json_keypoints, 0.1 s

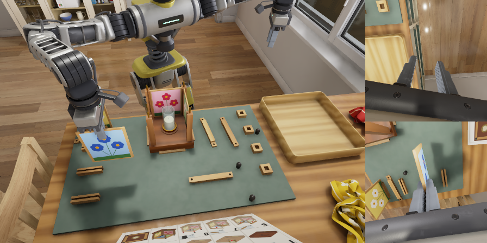R 487 -421 274, 0 -1 -100, 93 -38 1, 3. L 370 329 283, 0 0 -100, -77 64 0, 36. Base. Camera 906 -411 732, -57 33 -75, 51 86 0
{"right": {"points": [486.6, -420.3, 394.4, 476.3, -416.9, 274.3, 497.9, -425.7, 274.5]}, "left": {"points": [370.3, 328.6, 403.3, 348.7, 346.9, 283.4, 391.5, 311.2, 283.2]}, "base": [0.0, 0.0, 0.000]}

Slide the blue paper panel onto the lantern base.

{"right": {"points": [481.3, -366.9, 424.4, 471.9, -363.4, 304.4, 490.7, -371.1, 304.4]}, "left": {"points": [370.3, 328.7, 403.4, 348.8, 346.9, 283.5, 391.5, 311.2, 283.3]}}
